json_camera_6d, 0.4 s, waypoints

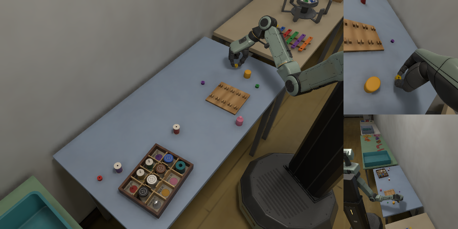R 357 -281 1494, 3 63 77, -100 3 2, 5, tips 20 38 149, 22 71 151, 8 52 83, -13 49 75. Base. Camera 1025, -4 -64 -77
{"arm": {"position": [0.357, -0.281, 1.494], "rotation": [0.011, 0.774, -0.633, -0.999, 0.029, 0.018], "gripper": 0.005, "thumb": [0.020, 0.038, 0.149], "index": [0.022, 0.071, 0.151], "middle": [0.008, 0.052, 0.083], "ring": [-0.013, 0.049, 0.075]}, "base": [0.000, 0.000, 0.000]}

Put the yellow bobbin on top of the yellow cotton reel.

{"arm": {"position": [0.297, -0.224, 1.436], "rotation": [0.012, 0.771, -0.636, -0.999, 0.029, 0.016], "gripper": 0.000, "thumb": [0.021, 0.050, 0.146], "index": [0.024, 0.058, 0.147], "middle": [0.008, 0.052, 0.078], "ring": [-0.013, 0.050, 0.071]}, "base": [0.000, 0.000, 0.001]}
